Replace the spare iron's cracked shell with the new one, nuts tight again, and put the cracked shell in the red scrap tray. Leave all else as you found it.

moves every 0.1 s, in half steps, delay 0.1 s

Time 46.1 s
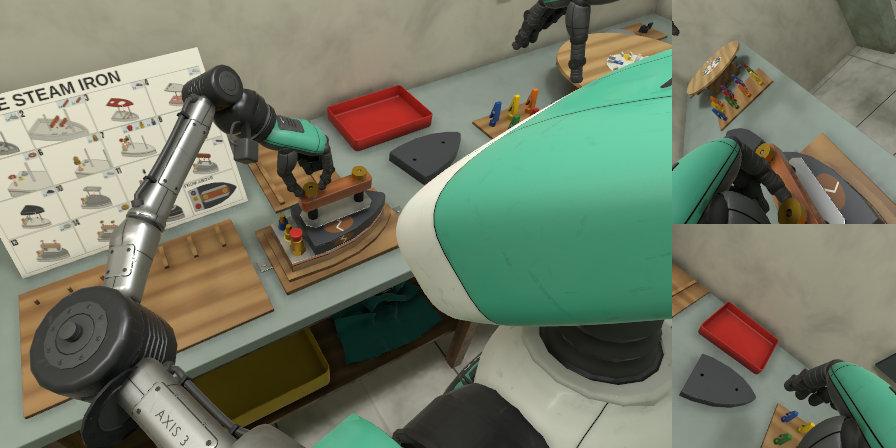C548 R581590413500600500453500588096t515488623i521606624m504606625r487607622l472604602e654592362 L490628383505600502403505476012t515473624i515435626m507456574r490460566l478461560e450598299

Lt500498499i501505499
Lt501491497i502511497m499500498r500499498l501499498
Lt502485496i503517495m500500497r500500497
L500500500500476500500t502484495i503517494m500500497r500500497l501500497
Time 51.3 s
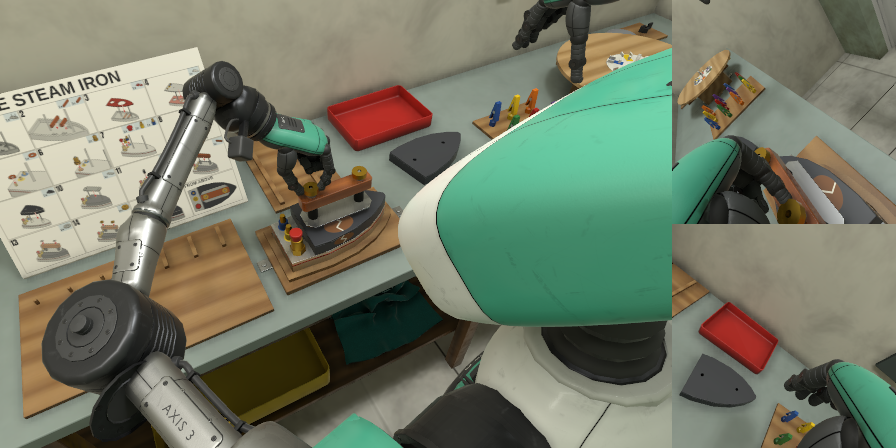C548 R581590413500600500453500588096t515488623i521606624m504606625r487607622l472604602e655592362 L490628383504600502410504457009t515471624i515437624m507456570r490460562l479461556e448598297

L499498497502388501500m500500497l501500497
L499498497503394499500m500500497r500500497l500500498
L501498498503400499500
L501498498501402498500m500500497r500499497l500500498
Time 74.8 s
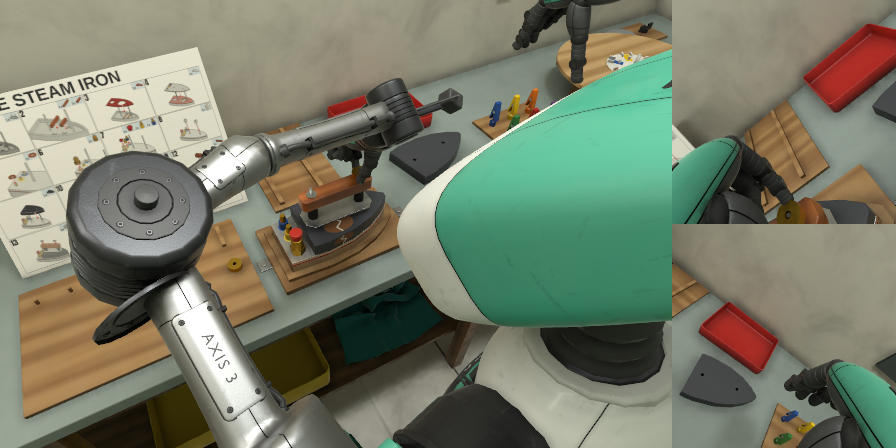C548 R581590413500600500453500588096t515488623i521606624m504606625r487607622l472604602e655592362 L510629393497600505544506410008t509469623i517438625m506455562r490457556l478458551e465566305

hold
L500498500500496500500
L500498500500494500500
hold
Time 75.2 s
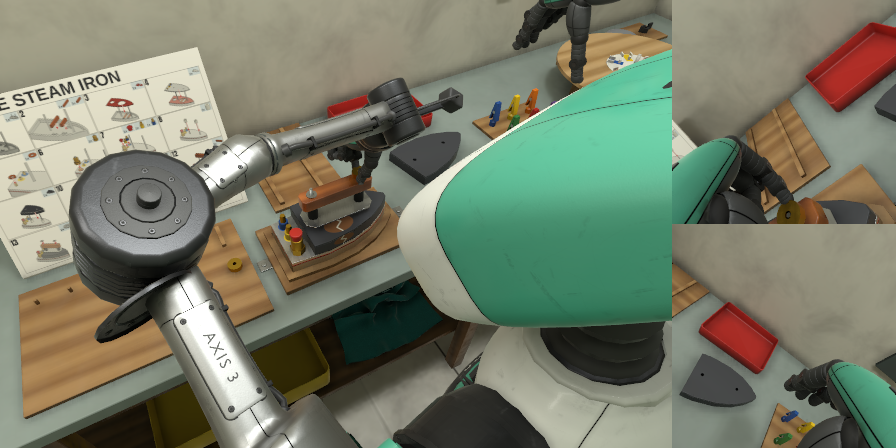C548 R581590413500600500453500588096t515488623i521606624m504606625r487607622l472604602e655592362 L510629393497600505545505411008t509469623i517438625m506455562r490457556l478458551e465566306

hold
L500498500500496500500
L500498500500494500500
hold
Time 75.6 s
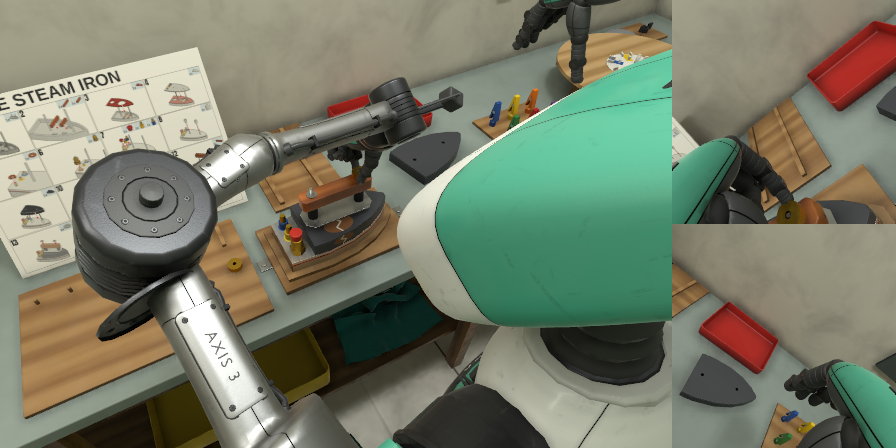C548 R581590413500600500453500588096t515488623i521606624m504606625r487607622l472604602e655592362 L510629393497600504546505412008t509469623i517438625m506455562r490457556l478458551e465566306

L501496498500494500500
hold
L500498500500494500500
hold
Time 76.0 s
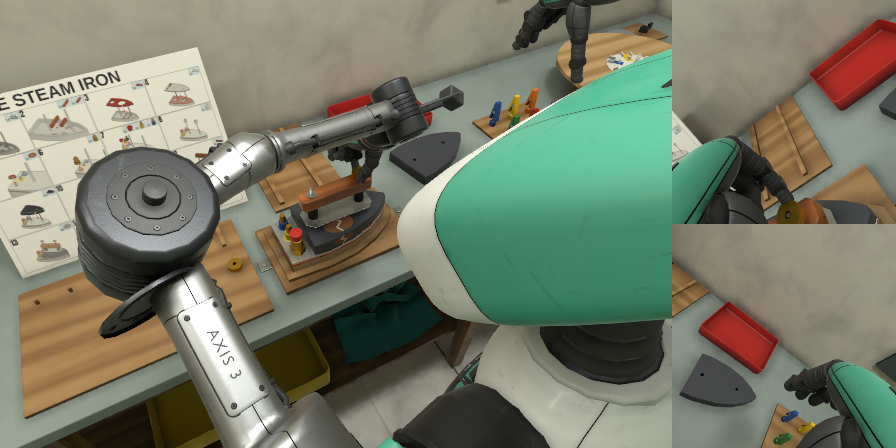C548 R581590413500600500453500588096t515488623i521606624m504606625r487607622l472604602e655592362 L510629393497600504548505412008t509469623i517438625m506455562r490457556l478458551e466566306

hold
L500498500500496500500
hold
hold
L501498498500496500500
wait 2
L500498500500496500500
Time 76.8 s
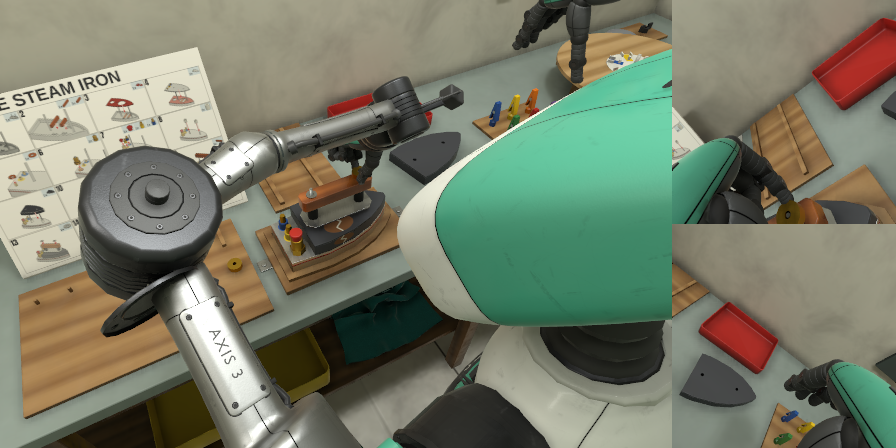C548 R581590413500600500453500588096t515488623i521606624m504606625r487607622l472604602e655592362 L510629393497600504549505413007t509469623i517438625m506455562r490457556l478458551e466566306

hold
hold
L501498498500496500500
L501498498500494500500
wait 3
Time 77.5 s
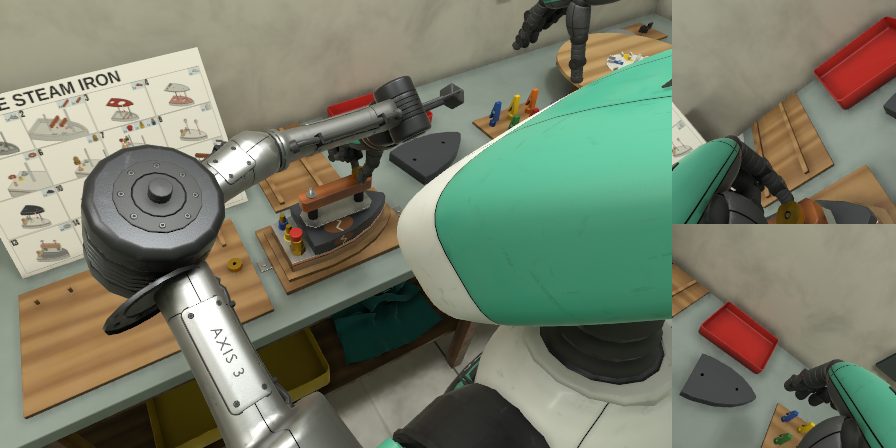C548 R581590413500600500453500588096t515488623i521606624m504606625r487607622l472604602e655592362 L510629393497600504551505414007t508469623i517438625m506455562r490457556l478458551e466566307

L500498500500496500500
hold
hold
L501496498500496500500
L501496498500494500500
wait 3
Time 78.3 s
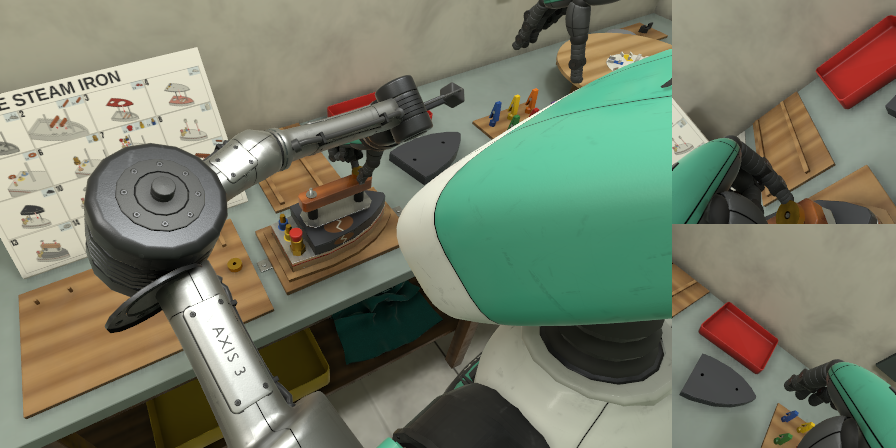C548 R581590413500600500453500588096t515488623i521606624m504606625r487607622l472604602e655592362 L510629393497600504552505415007t508469623i517438625m506455562r490457556l478458551e467566307

hold
L501498498500496500500
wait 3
L500498500500496500500
hold
hold
L501498498500494500500
hold
hold
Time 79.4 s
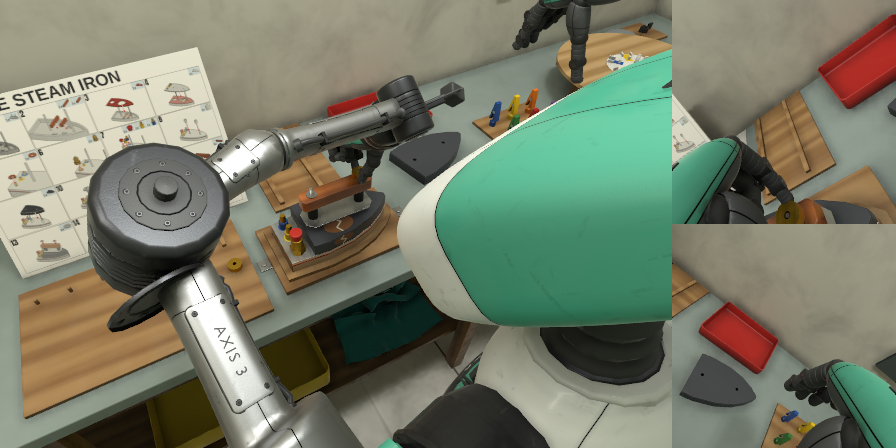C548 R581590413500600500453500588096t515488623i521606624m504606625r487607622l472604602e655592362 L510629393497600504554505416007t508469623i517438625m506455562r490457556l478458551e467566307

hold
hold
L501496498500496500500
hold
L500498500500494500500
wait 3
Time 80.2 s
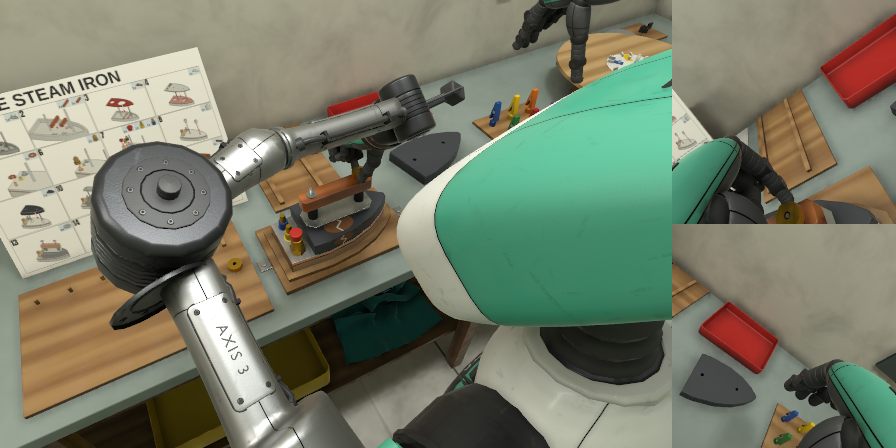C548 R581590413500600500453500588096t515488623i521606624m504606625r487607622l472604602e655592362 L510629393497600504555505417007t508469623i517438625m506455562r490457556l478458551e468566308

hold
L499496497500496500500
hold
L501498498500494500500
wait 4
L499496497
hold
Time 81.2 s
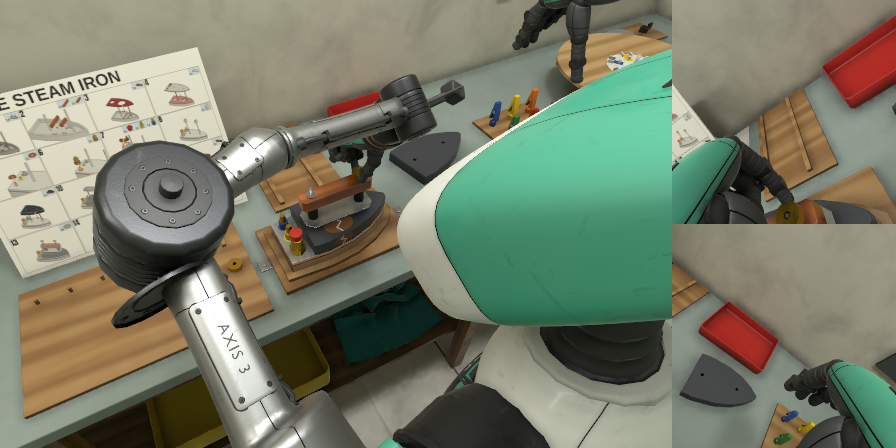C548 R581590413500600500453500588096t515488623i521606624m504606625r487607622l472604602e655592362 L510629393497600504556505418007t507469623i517438625m506455562r490457556l478458551e468566308

hold
Lt513477492i502521492
Lt500499500i500501500
Lt500501500i500499500
L499496496t501501500i501498500
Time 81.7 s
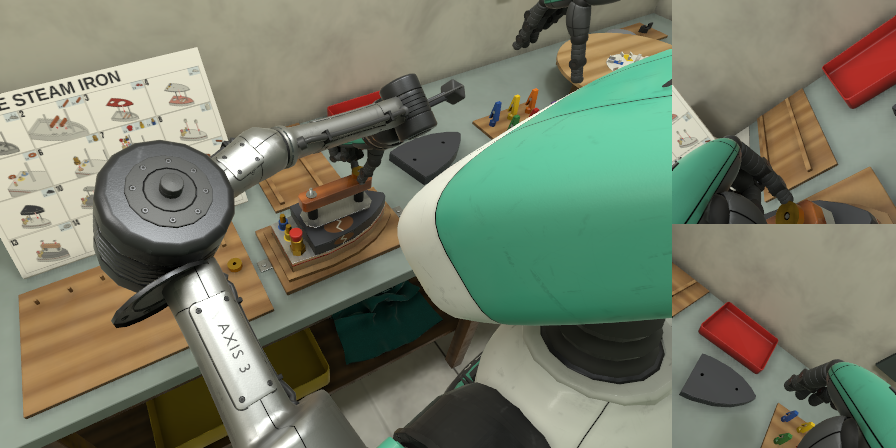C548 R581590413500600500453500588096t515488623i521606624m504606625r487607622l472604602e655592362 L510629393497600504557505418010t506471623i517436625m506455562r490457556l478458551e468566308

Lt501501500i500499500
Lt501502500i500499500
Lt503508501i499493500m500501504r500502503l500501503
Lt506507501i499492500m500502507r500501503
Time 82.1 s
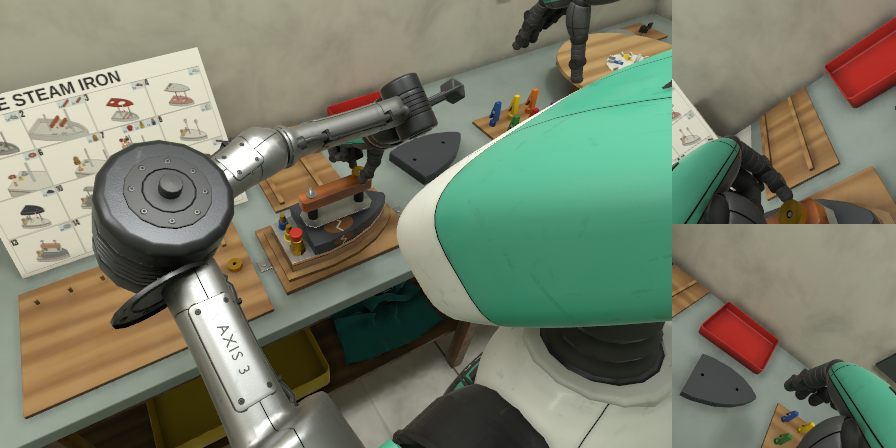C548 R581590413500600500453500588096t515488623i521606624m504606625r487607622l472604602e655592362 L510629393497600504557505418014t508473623i517433625m506455563r490457557l478458551e468565308

Lt506505501i499493500m500501508r500502507l501502506
L500500500i499499500m500500506r500501505l500501504
Lt502500500i499502500m500500505r500500504l500500503
Lt502499500r500500502l500500502
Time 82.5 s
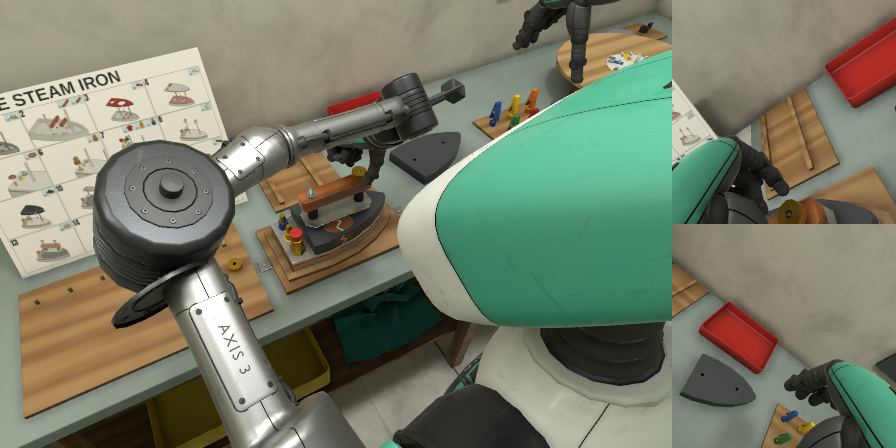C548 R581590413500600500453500588096t515488623i521606624m504606625r487607622l472604602e655592362 L510629393497600504557505418021t514478624i515427625m506457572r490459563l478460557e468565308

Li500502500m500500502r500500502
hold
Ll501500501
Lr500501501
Lm500500501
L500500500l500501501
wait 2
L500500500502518501500
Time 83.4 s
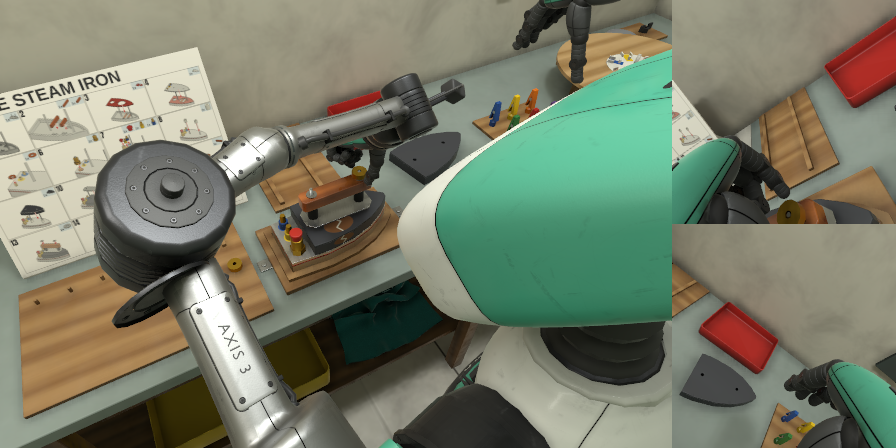C548 R581590413500600500453500588096t515488623i521606624m504606625r487607622l472604602e655592362 L510629393497600504557505418019t515477624i515429625m506457574r490460566l478461560e468566308

L500500500501538503500e473500480
L496500499500558500500
L497498497500568500500
L497500497500562500500
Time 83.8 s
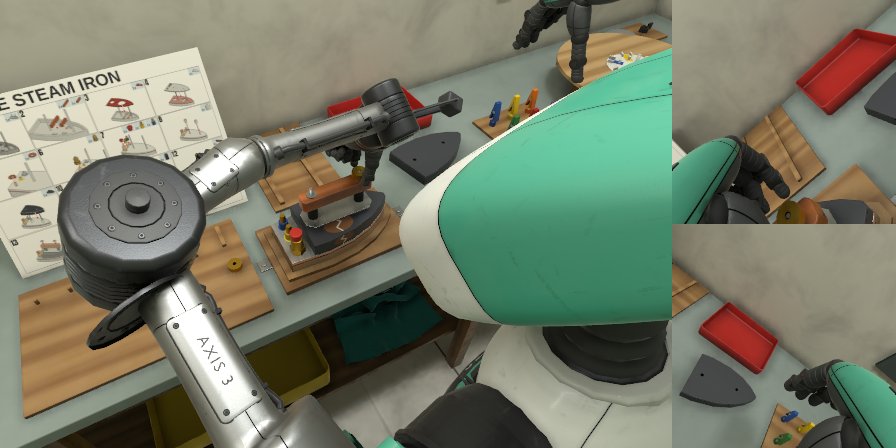C548 R581590413500600500453500588096t515488623i521606624m504606625r487607622l472604602e655591362 L510629393498600505519505402019t515477624i515429625m506457574r490460566l478461560e460568303

L498500499500548500500t500498500i500503500e470514477
L500500500501528498500t500492500i500509500
Lt500489500i500512500
Lt501489498i501511497m500500499r500500499l500500499
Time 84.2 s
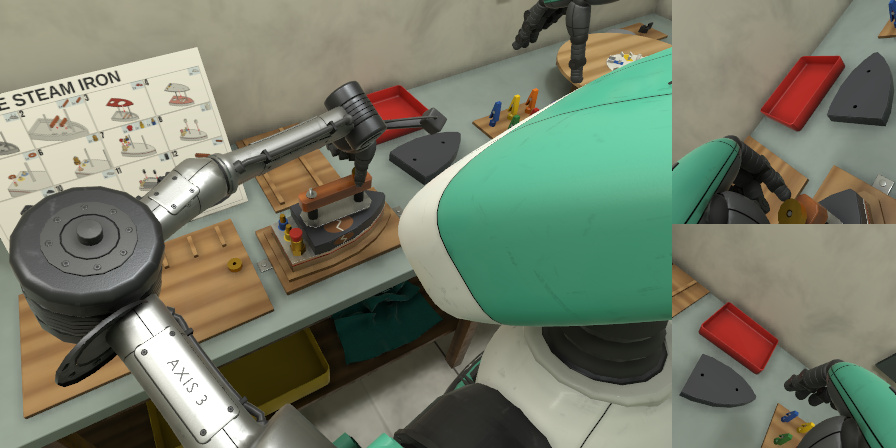C548 R581590413500600500453500588096t515488623i521606624m504606625r487607622l472604602e655591361 L510629393500600506502506400011t515472624i515435626m506457574r490460566l478461560e456570299

Lt502475491i504524490m500500497r500500497l501499498
Lt505461481i508538479l501500497
Lt505459478i508540477m500500497r500500497l501499497
Lt506458478i509541477m500500497r500500497
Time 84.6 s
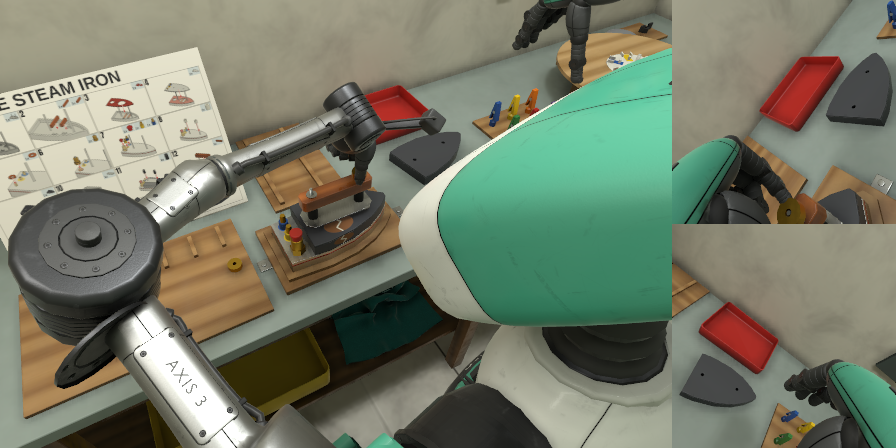C548 R581590413500600500453500588096t515488623i521606624m504606625r487607622l472604602e655591362 L510629392500600505502505400007t516469624i515437625m506457572r490460563l479461557e456570299

Lt505459478i509541476m500500497r500500497l501500498
Lm500500497r500500497l500500498
Lm500500497r500500497l500500498
L502498501500498500500
L502498501500486500500m500500497r500499498l500499498
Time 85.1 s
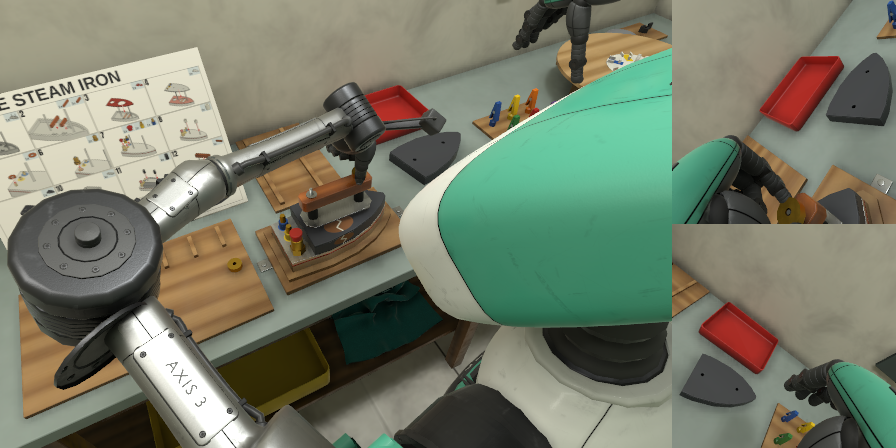C548 R581590413500600500453500588096t515488623i521606624m504606625r487607622l472604602e655591362 L510629392500600505503505400007t516468624i515436625m507456567r490460559l479460554e456570300

L504498501500474500500
L504498501500468500500m500500497r500499498l500499498
L502498501500466500500
L499498502502466501500
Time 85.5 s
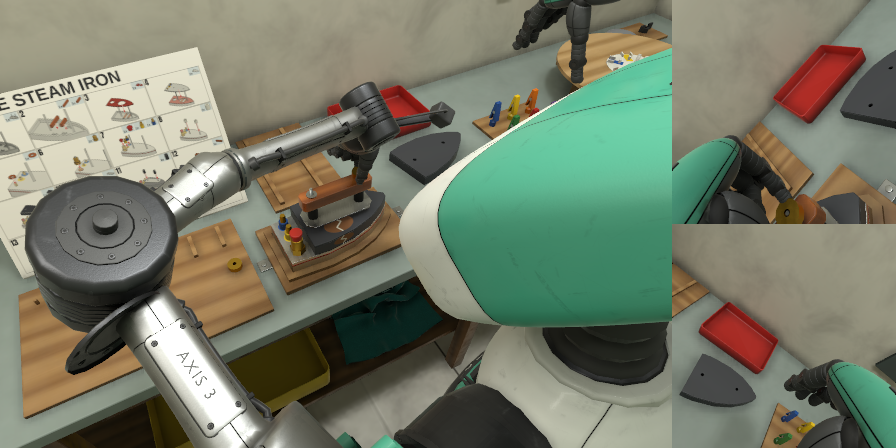C548 R581590413500600500453500588096t515488623i521606624m504606625r487607622l472604602e655591362 L510629392499600505523505403007t511468623i515437625m507456564r490459557l478459552e460568302

L499498502501468503500t510460478m500499499r499499499l500499499
L499498502499478502500
L497498501500488500500e511490504
Lt514459478i508540477m500499500r500498500
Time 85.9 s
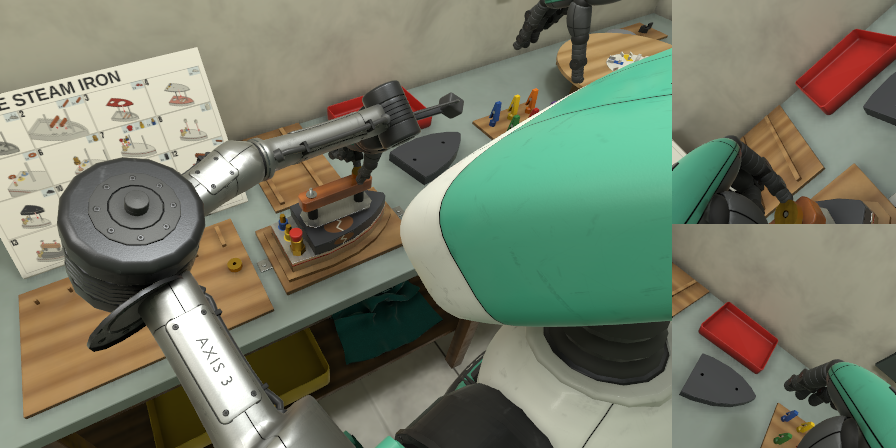C548 R581590413500600500453500588096t515488623i521606624m504606625r487607622l472604602e655591362 L510629393498600505538506408007t508468623i516437625m507456563r490459556l478458551e463566305

L498496499500498500500
Lt516459478
L498498499500496500500
hold
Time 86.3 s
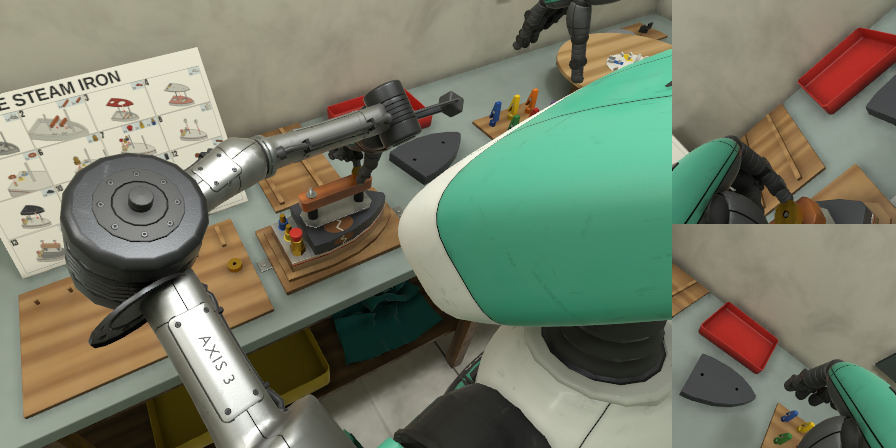C548 R581590413500600500453500588096t515488623i521606624m504606625r487607622l472604602e655592362 L510629393498600505539506408007t509468623i516437625m507455563r490457556l478458551e464566305

L498498499500496500500
hold
L498498499500496500500t517459477
hold
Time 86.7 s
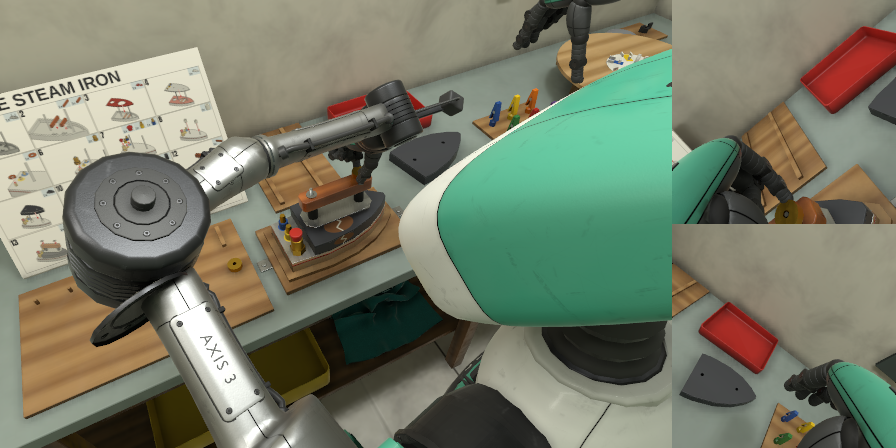C548 R581590413500600500453500588096t515488623i521606624m504606625r487607622l472604602e655592362 L510629393498600505541506409007t509468623i517437625m507455563r490457556l478458551e464566305

L498498499499496502500
hold
L500498500500496500500t518458477i508539478
hold
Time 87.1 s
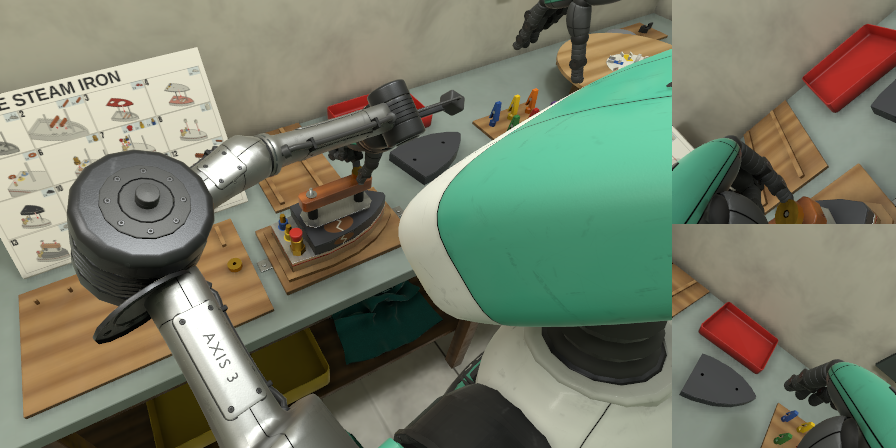C548 R581590413500600500453500588096t515488623i521606624m504606625r487607622l472604602e655592362 L510629393497600505542506410007t509468623i517437625m507455563r490457556l478458551e465566305

L498498499500496500500
hold
L498498499500496500500t519458476
L498498499500496500500
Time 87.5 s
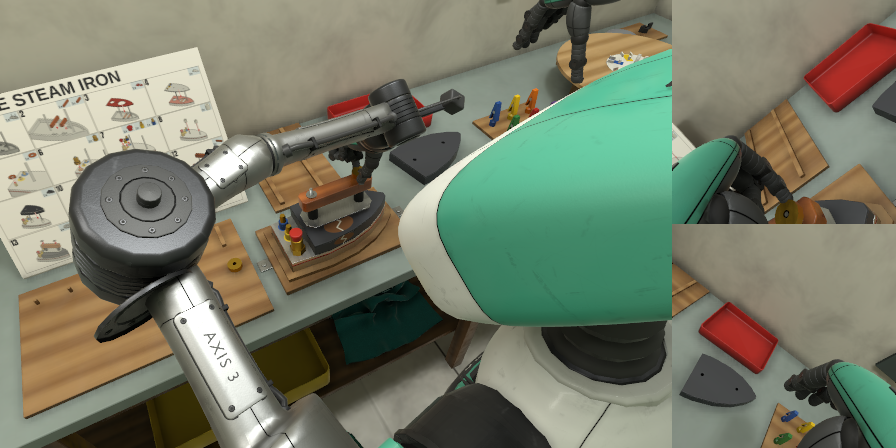C548 R581590413500600500453500588096t515488623i521606624m504606625r487607622l472604602e655592362 L510629393497600505544506410007t509468623i516437625m507455563r490457556l478458551e465566305

L498498499500494500500
Lt520458476i508538479
L500498500500496500500
L500498500500496500500
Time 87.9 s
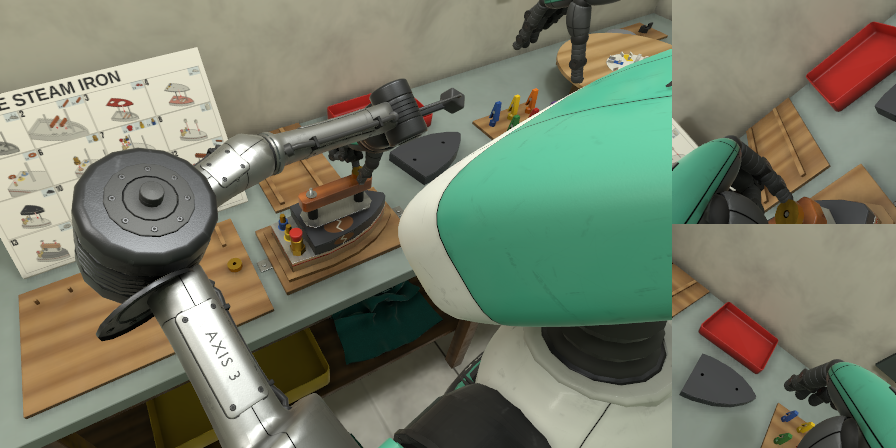C548 R581590413500600500453500588096t515488623i521606624m504606625r487607622l472604602e655592362 L510629393497600505545506411007t509468623i516437625m507455563r490457556l478458551e465566306

hold
L500498500500494500500
hold
hold
L500498500500496500500
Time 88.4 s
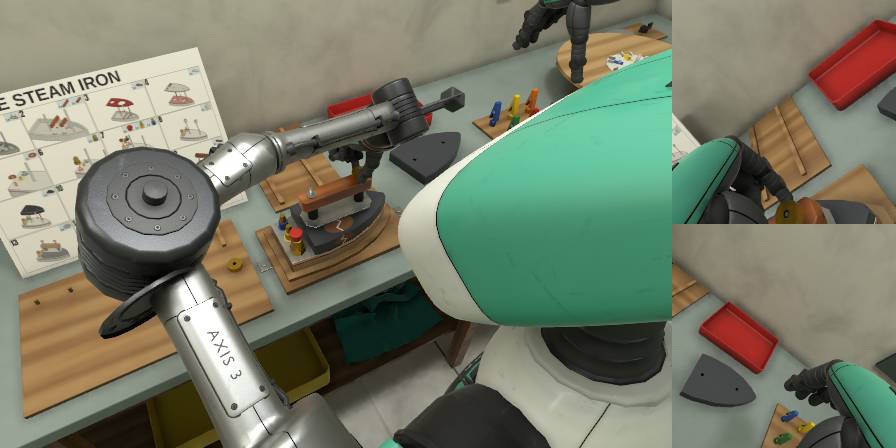C548 R581590413500600500453500588096t515488623i521606624m504606625r487607622l472604602e655592362 L510629393497600505547505412007t509468623i516437625m507455563r490457556l478458551e466566306

L500498500500494500500
hold
L500498500500494500500
hold
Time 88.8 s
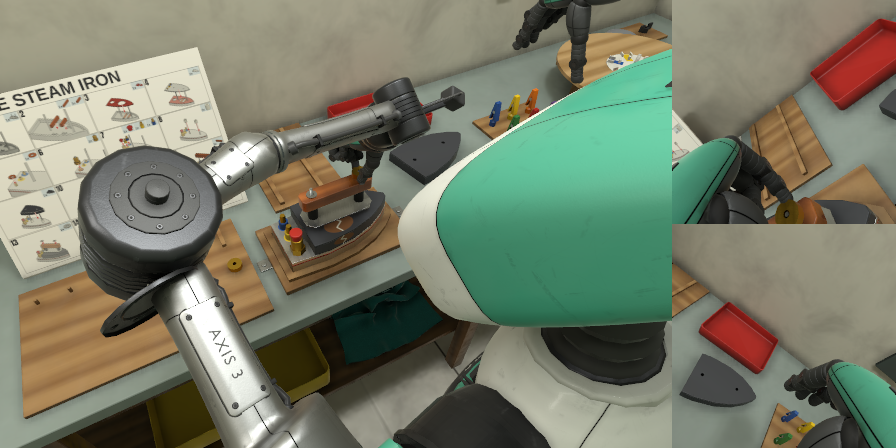C548 R581590413500600500453500588096t515488623i521606624m504606625r487607622l472604602e655592362 L510629393497600504548505413007t509468623i516437625m507455563r490457556l478458551e466566306

hold
L500498500500496500500
L500498500500494500500
hold
L500498500500494500500
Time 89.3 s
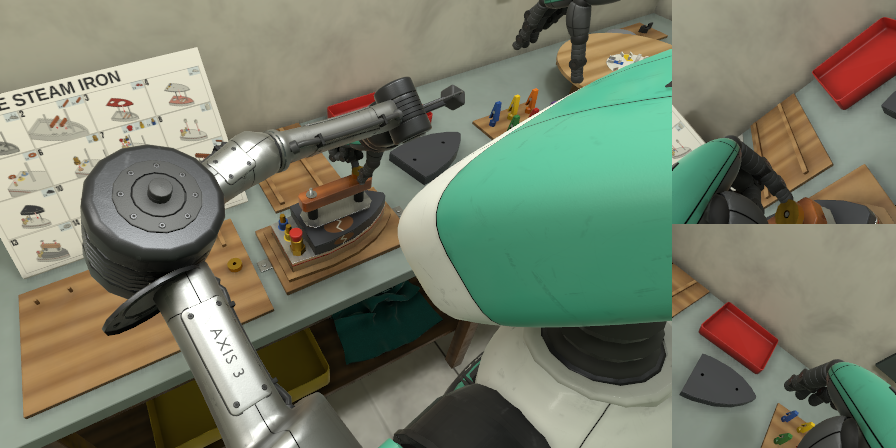C548 R581590413500600500453500588096t515488623i521606624m504606625r487607622l472604602e655592362 L510629393497600504550505414007t509468623i516437625m507455563r490457556l478458551e467566307

hold
hold
L500498500500494500500
hold
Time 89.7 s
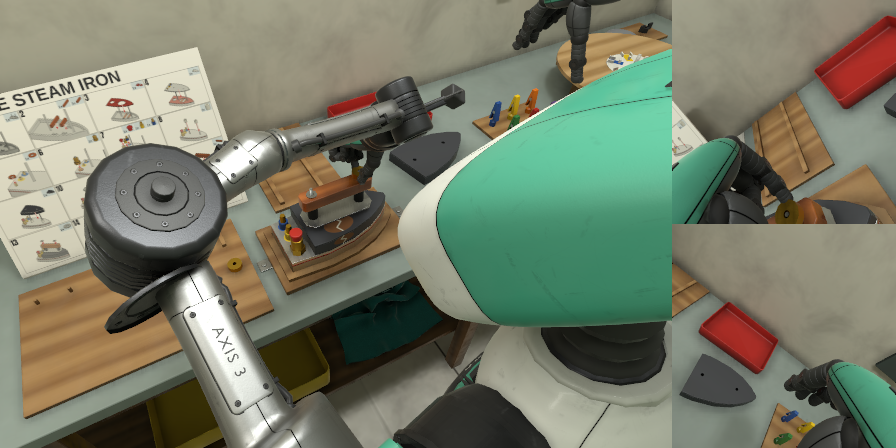C548 R581590413500600500453500588096t515488623i521606624m504606625r487607622l472604602e655592362 L510629393497600504552505415007t509468623i516437625m507455563r490457556l478458551e467566307

hold
L500498500500496500500
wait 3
L501498498502496501500
hold
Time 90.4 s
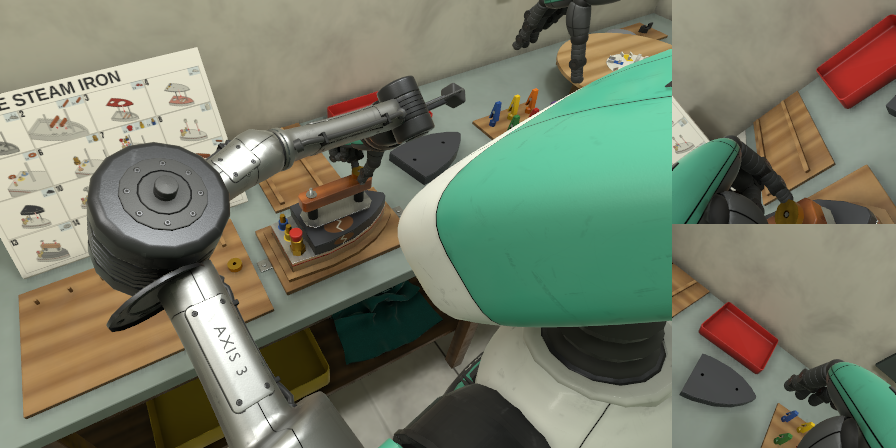C548 R581590413500600500453500588096t515488623i521606624m504606625r487607622l472604602e655592362 L510629393497600504553505415007t509468623i516437625m507455563r490457556l478458551e467566307

L500498500500496500500
hold
L500498500500494500500
hold
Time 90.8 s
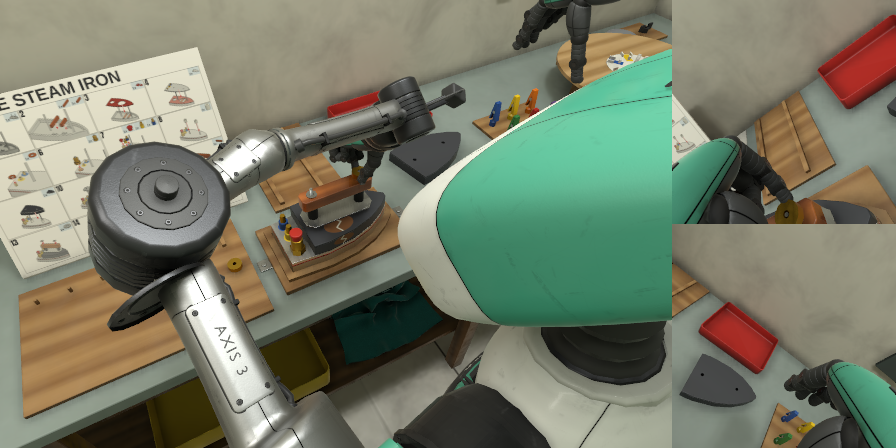C548 R581590413500600500453500588096t515488623i521606624m504606625r487607622l472604602e655592362 L510629393497600504554506416007t509468623i516437625m507455563r490457556l478458551e468566307

hold
hold
L498498499500496500500
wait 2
L501498498500496500500
hold
L500498500500496500500
hold
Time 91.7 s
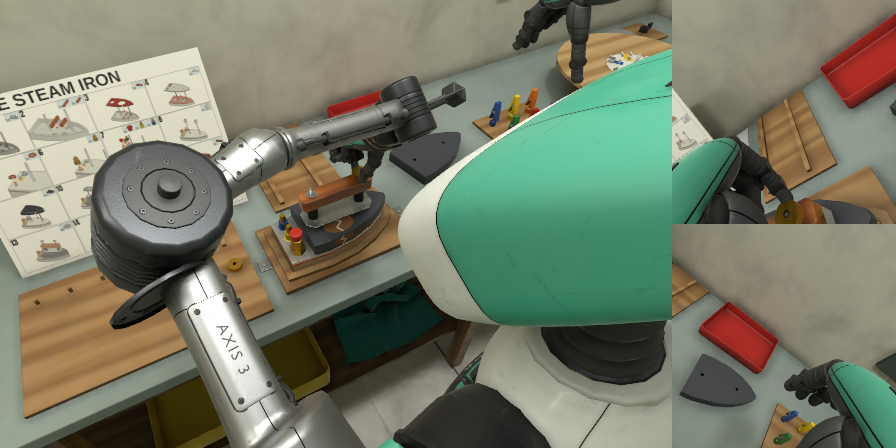C548 R581590413500600500453500588096t515488623i521606624m504606625r487607622l472604602e655592362 L510629393497600504555506417007t508468623i516437625m507455563r490457556l478458551e468565308

L500498500500494500500
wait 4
L501498498500496500500
hold
hold
